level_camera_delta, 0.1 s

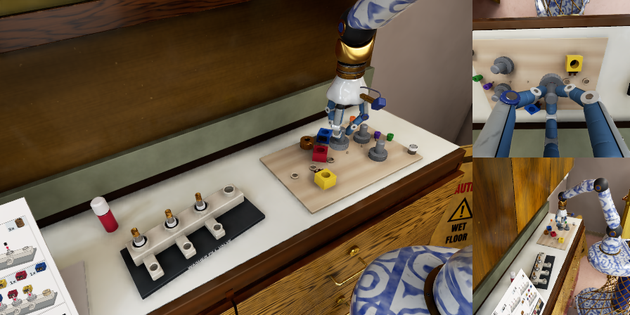R 226 423 615, 0 100 1, -100 0 7, 16, tips 0 -16 146, 14 8 146, -13 8 146. Base. Camera 562, -6 62 78, 100 9 0

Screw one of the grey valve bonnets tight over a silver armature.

R452492481499465500485t500509496i488493493m512493493 B500500500
